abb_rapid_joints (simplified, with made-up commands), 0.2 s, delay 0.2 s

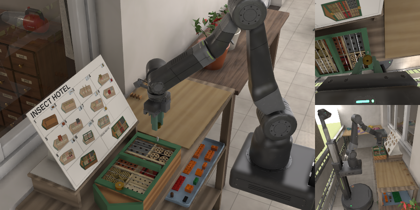R joints -27 27 99 0 54 -146, 456 129 1004, 0 0 -100, -12 -99 0, 27. Torso joints 492. Base. Camera -94 1282 1995, 35 -74 -58, -90 -43 0
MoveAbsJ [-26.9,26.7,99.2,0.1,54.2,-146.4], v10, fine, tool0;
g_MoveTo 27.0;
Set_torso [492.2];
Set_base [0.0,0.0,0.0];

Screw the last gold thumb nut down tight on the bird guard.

MoveAbsJ [-27.0,28.1,100.2,0.1,51.7,-146.4], v30, fine, tool0;
g_MoveTo 0.0;
Set_base [0.1,-0.1,0.0];
